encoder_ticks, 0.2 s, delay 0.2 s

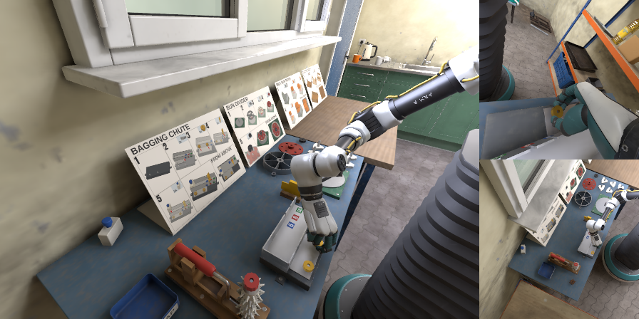R joints -7 42 101 73 -73 -62, 348 -335 50, -1 0 -100, 41 91 0, 18, tips 16 33 124, 24 66 125, 5 66 125, -10 41 61, -21 40 56. Torso joints 451. Base. Camera 798 -217 586, -59 -59 -55, -73 69 4
1967,2521,3203,2882,1216,1339,18,16,33,124,24,66,125,5,66,125,-10,41,61,-21,40,56,451,0,0,2048

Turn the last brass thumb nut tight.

1810,2477,3341,2520,1461,1920,4,17,53,116,22,53,121,6,54,120,-10,42,57,-21,40,53,451,0,0,2048
